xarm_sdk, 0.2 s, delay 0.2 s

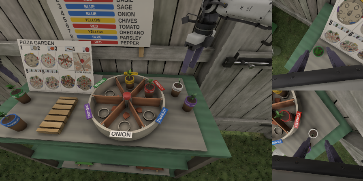R 593 -308 203, 0 0 -100, 52 -85 0, 56. L 612 596 157, 29 18 -94, 52 -85 0, 69. Base. Head -5 46. Camera 150 -7 524, 69 -6 -72, -9 -100 0
right.set_servo_cartesian([593.5, -308.3, 203.0, -179.9, -0.2, 31.3])
right.set_gripper_position(374)
left.set_servo_cartesian([612.3, 596.1, 157.4, 179.9, -19.9, 31.4])
left.set_gripper_position(455)
base.move(0.0, 0.0, 0.0)
head.move(-5.1, 46.0)

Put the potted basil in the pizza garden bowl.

right.set_servo_cartesian([593.4, -308.3, 203.0, -179.9, -0.2, 31.3])
left.set_servo_cartesian([613.2, 595.8, 114.7, 179.9, -19.9, 31.4])
